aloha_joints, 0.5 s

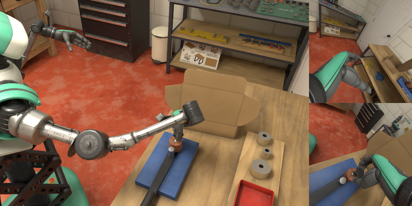R joints 83 52 -38 47 91 -101 -74, 573 -453 132, 0 -1 -100, 39 92 -1, 32, tips 21 24 124, 23 70 125, 5 71 125, -10 43 56, -22 41 51. L joints 10 37 30 144 70 -82 78, 427 217 222, 28 -85 -45, -91 -38 14, 96, tips 15 12 123, 21 -106 124, 4 -106 125, -13 -107 122, -28 -104 102. Torso joints 206. Base. Camera 123 -1019 891, 39 65 -65, 86 -51 1
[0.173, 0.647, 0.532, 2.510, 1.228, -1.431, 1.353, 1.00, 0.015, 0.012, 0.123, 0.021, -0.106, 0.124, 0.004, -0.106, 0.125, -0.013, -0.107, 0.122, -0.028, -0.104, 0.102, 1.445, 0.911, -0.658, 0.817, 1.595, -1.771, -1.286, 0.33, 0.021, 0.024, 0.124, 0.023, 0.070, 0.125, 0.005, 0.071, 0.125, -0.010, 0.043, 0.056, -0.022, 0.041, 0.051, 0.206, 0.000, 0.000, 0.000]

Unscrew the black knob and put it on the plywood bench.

[0.172, 0.646, 0.533, 2.510, 1.229, -1.431, 1.352, 1.00, 0.015, 0.012, 0.123, 0.021, -0.106, 0.124, 0.004, -0.106, 0.125, -0.013, -0.107, 0.122, -0.028, -0.104, 0.102, 1.410, 0.992, -0.622, 0.861, 1.476, -1.523, -0.881, 0.17, 0.021, 0.041, 0.120, 0.022, 0.062, 0.124, 0.006, 0.064, 0.123, -0.010, 0.043, 0.055, -0.021, 0.041, 0.051, 0.206, 0.000, 0.000, 0.000]
